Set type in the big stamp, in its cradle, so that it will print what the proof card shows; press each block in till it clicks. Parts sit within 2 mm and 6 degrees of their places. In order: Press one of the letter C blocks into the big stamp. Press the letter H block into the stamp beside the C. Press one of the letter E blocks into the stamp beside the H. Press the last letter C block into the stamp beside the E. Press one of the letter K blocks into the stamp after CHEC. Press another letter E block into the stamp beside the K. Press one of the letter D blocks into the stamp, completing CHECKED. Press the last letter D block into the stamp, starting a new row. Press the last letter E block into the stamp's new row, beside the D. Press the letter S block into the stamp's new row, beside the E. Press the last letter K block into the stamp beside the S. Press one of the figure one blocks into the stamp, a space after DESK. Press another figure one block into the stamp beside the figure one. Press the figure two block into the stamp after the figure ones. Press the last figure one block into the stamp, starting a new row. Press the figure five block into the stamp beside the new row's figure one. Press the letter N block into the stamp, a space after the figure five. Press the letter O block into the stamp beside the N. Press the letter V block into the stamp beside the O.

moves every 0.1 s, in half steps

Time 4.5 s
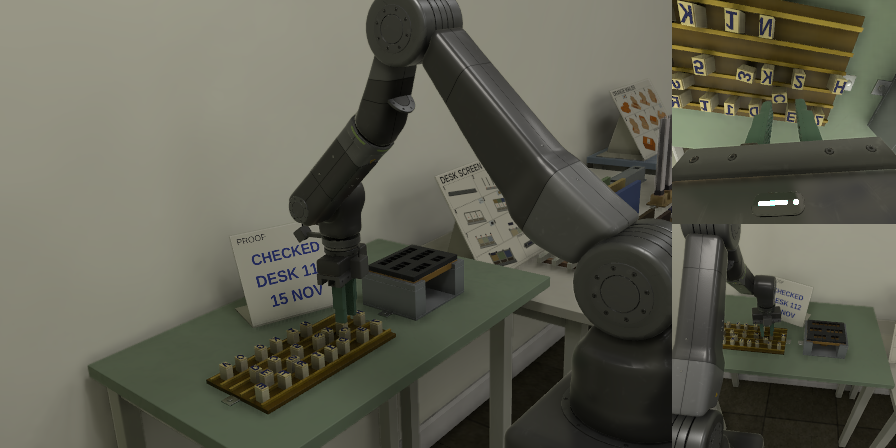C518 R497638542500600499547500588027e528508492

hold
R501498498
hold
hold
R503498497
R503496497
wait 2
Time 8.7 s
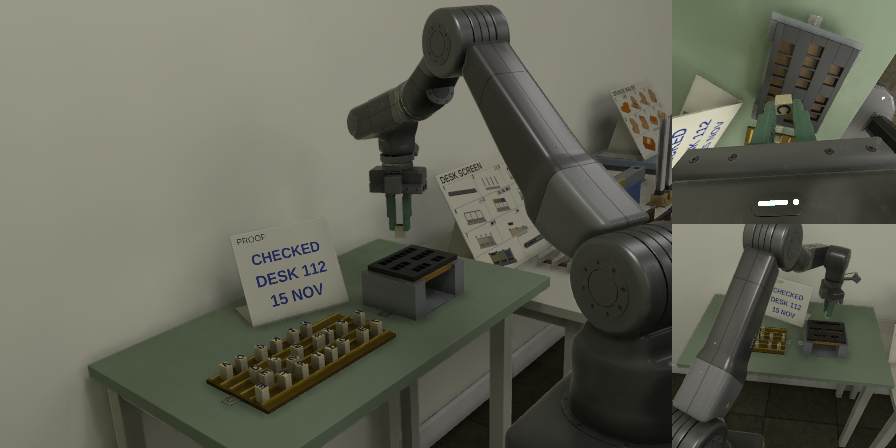C518 R528615599500600499591499458019e549517517

R535524561503556500500
R520532538503536500500
R510530516500518500500
R503524503
R500512497
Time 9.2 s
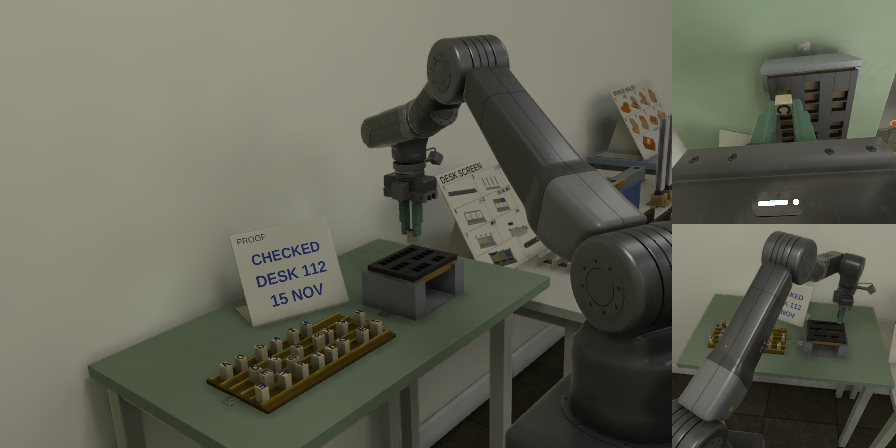C518 R534622609500600499574500433019e551527525

hold
hold
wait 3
R498496496
hold
hold
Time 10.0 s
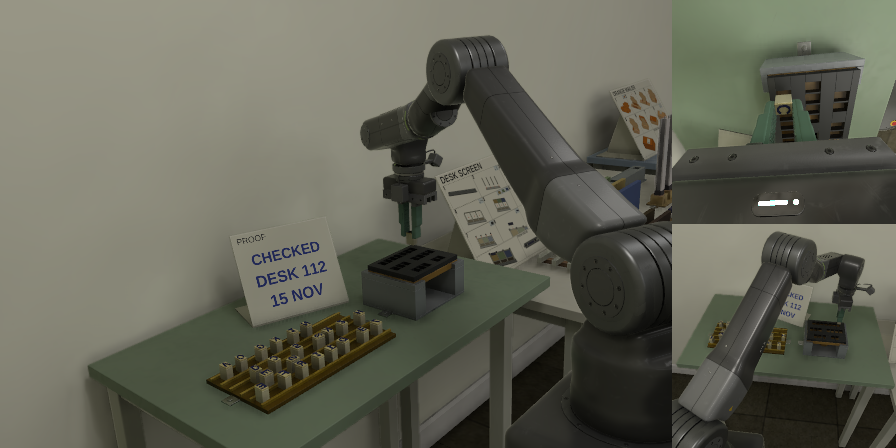C518 R533622608500600499574500433019e551527525

hold
R500508497
R501516496
R501516496
R503510497
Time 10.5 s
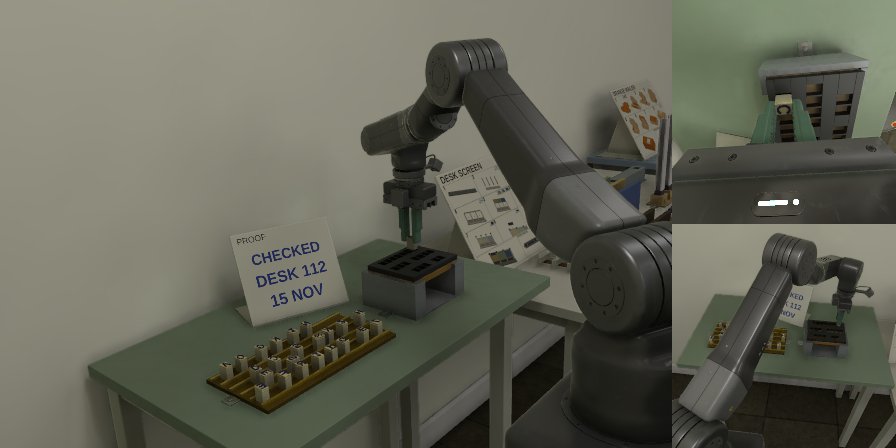C518 R533625608500600499574500433019e550528525

R501508498
R500510497
R500516497
R500516497
R500514497
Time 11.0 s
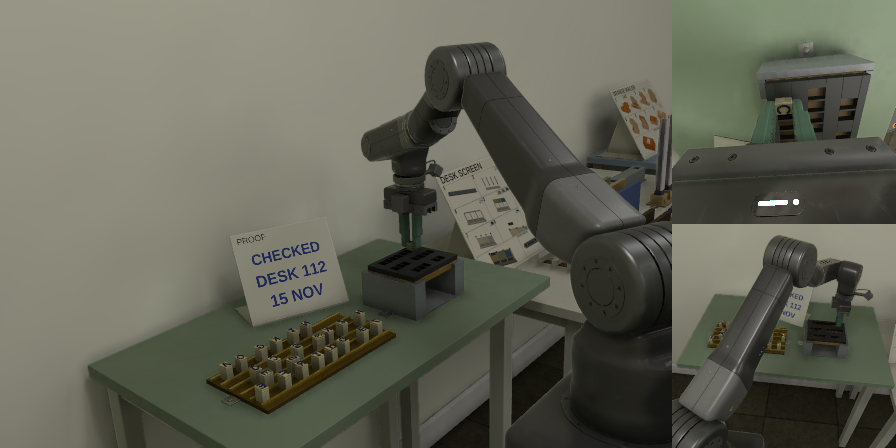C518 R533628608500600500574500433019e550529526

R500516497
R500518497500500500500
hold
hold
R500510497500500500510
R500502497500500500508
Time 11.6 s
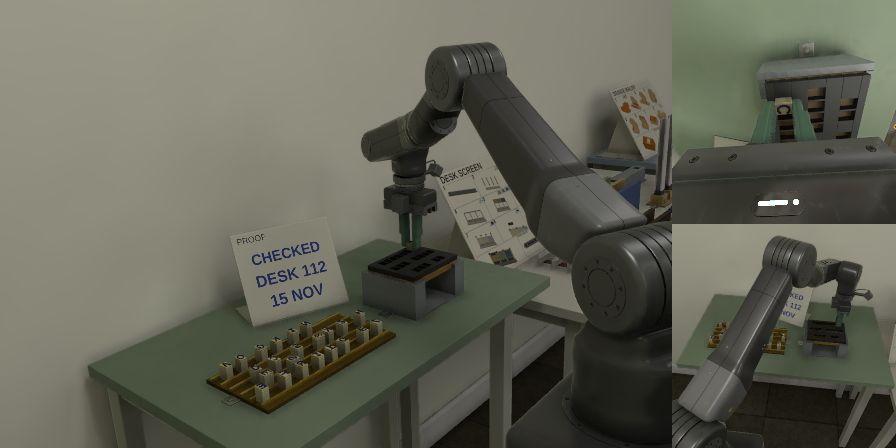C518 R533628608500600500574500433019e550530526

R500500497
hold
hold
hold
hold
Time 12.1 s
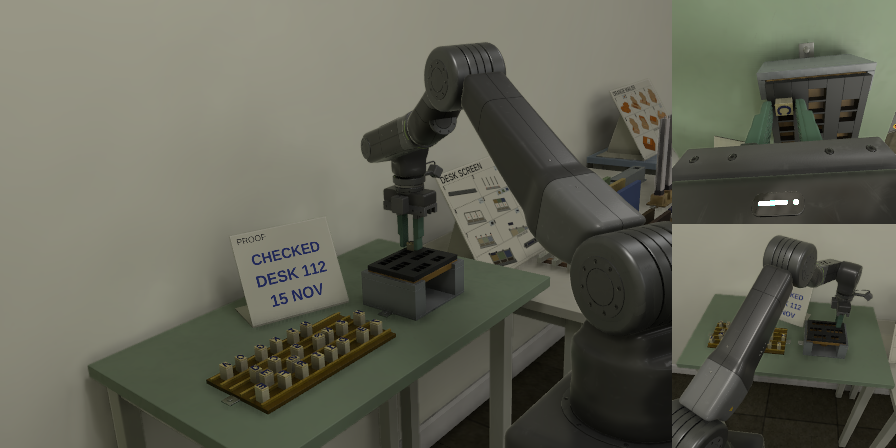C518 R533629608500600500574500433027e550529526

hold
hold
R501490498
R500480497
R498466493
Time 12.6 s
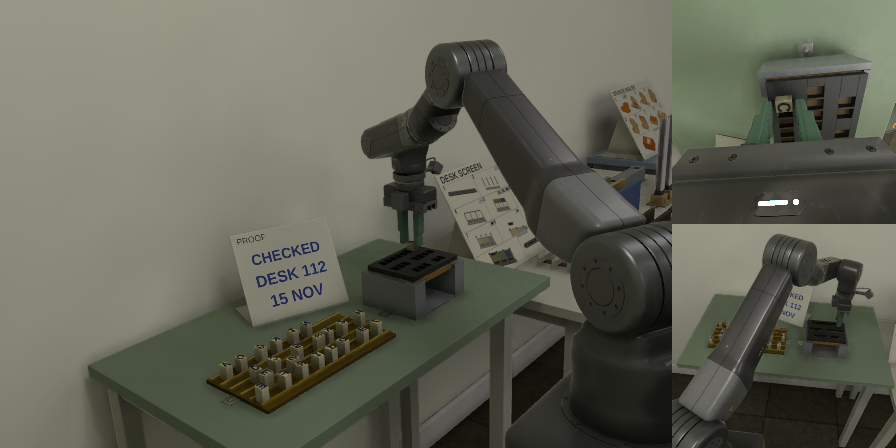C518 R533626608500600500574500433027e550528526

R493460484
R480464465
R467474443
R452486423
R442496407
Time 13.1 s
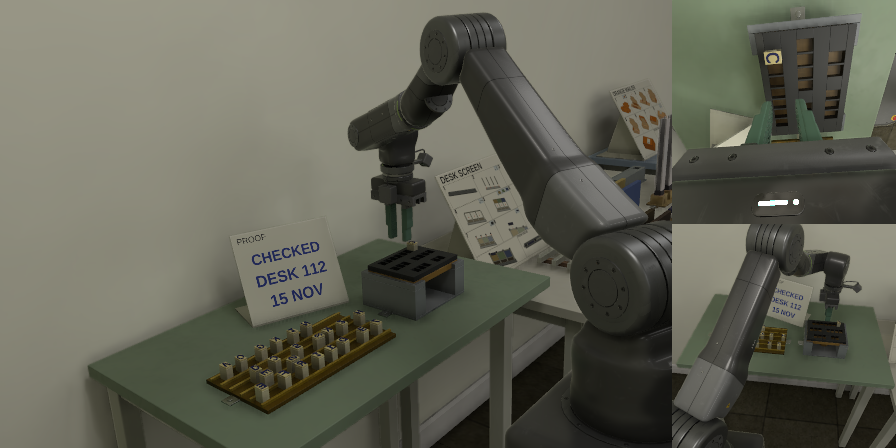C518 R525620595500600500574500433027e548518517

R438508399
R437518398
R437530398
R439538402500502500500
R447546411
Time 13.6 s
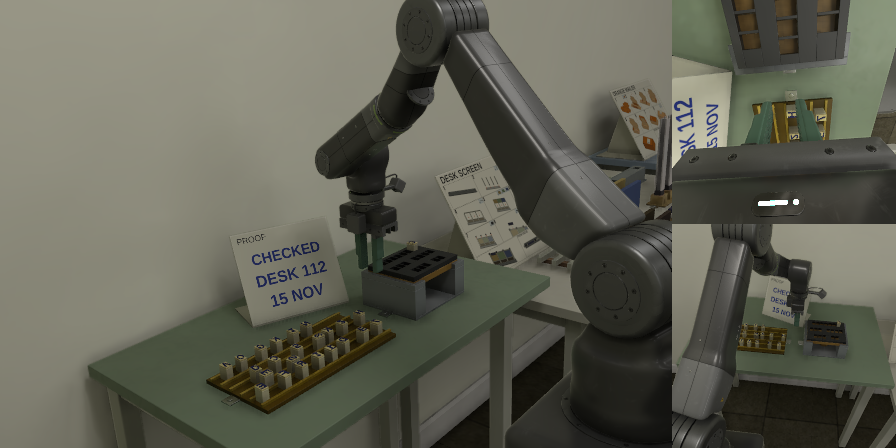C518 R508627569500600501574500432027e539510504

R455554426
R470558449
R482554469
R493540486499500502500
R498526496
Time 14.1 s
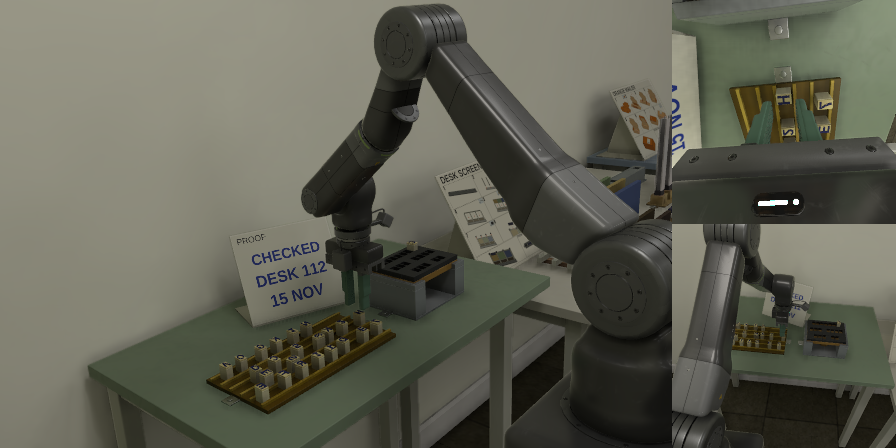C518 R502641559500600500574500432027e531514502

R501510498
R501502498
hold
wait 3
R503500500
hold
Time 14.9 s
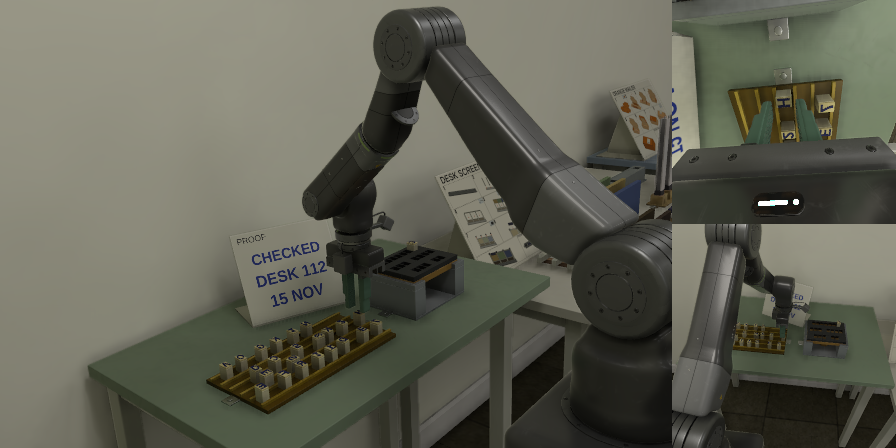C518 R502642559500600500574500432027e530515503

hold
hold
R501510498
R500520497
R500520497
R500512500
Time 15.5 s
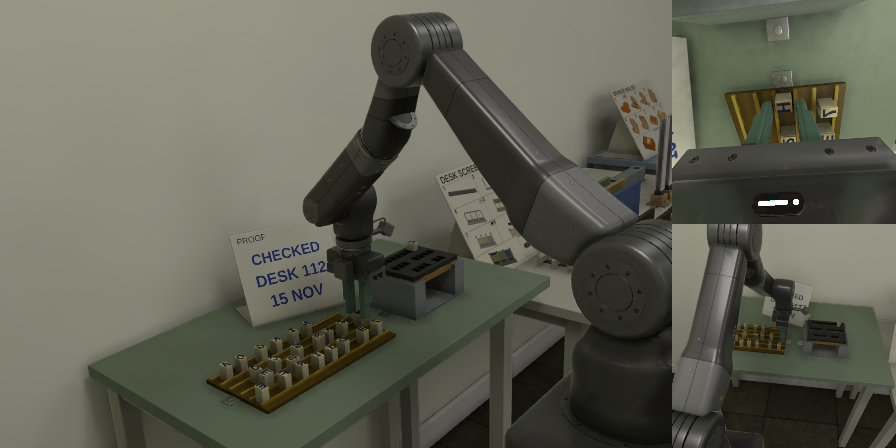C518 R502645559500600500574500432027e529517504

hold
R501500498
hold
hold
R501500498500500500473
hold
